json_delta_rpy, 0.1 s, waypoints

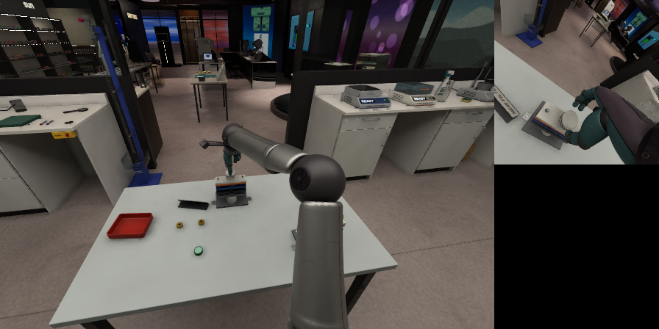R 730 21 193, 0 0 -100, 100 -10 0, 49, tips 15 15 124, 24 79 125, 6 79 125, -10 40 66, -22 39 59. Base. Camera 29 130 673, 81 -22 -54, -26 -97 0

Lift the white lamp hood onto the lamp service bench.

{"arm": {"position": {"x": 0.8, "y": -2.5, "z": -13.8}, "rotation": {"roll": -0.2, "pitch": -0.1, "yaw": 0.0}, "grip": 0.50, "thumb": {"thumb_x": 0.1, "thumb_y": -0.2, "thumb_z": 0.0}, "index": {"index_x": 0.0, "index_y": 0.1, "index_z": 0.0}, "middle": {"middle_x": 0.0, "middle_y": 0.1, "middle_z": 0.0}, "ring": {"ring_x": -0.1, "ring_y": 1.0, "ring_z": -0.9}, "little": {"little_x": 0.8, "little_y": 0.2, "little_z": -0.4}}, "base": {"forward": 0.2, "left": 0.2, "turn_left": 0.0}}
